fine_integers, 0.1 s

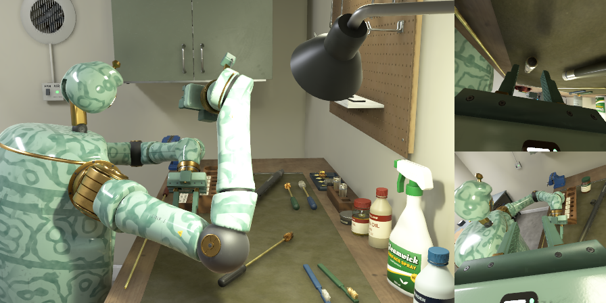R 324 -226 1275, 8 97 -22, 97 -13 -21, 43. L 382 -28 949, -38 -58 -72, 83 -56 0, 42. Base. Camera -162 -1233 1397, 48 85 -20, 87 -50 -1
32412,-22564,127465,-15362,-11315,-10053,4303,38174,-2809,94950,23167,12358,-9283,4157,0,0,0

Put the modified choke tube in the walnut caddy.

32407,-22596,127472,-15355,-11314,-10061,4303,36900,-4581,92609,23136,12446,-9145,4157,7,-2,-1
